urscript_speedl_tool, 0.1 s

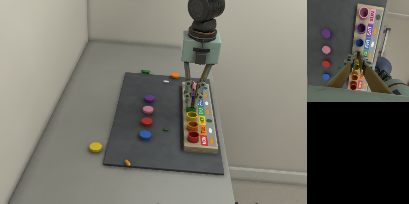R 185 689 1110, 0 100 0, 100 0 -5, 9. Base. Camera 766, 4 54 84, 100 -7 0

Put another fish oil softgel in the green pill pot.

speedl(in_tool([0.000, 0.000, 0.000, 0.00, 0.00, 0.00]), a=5)
rq_move(220)
set_base([0.000, 0.000, 0.00])
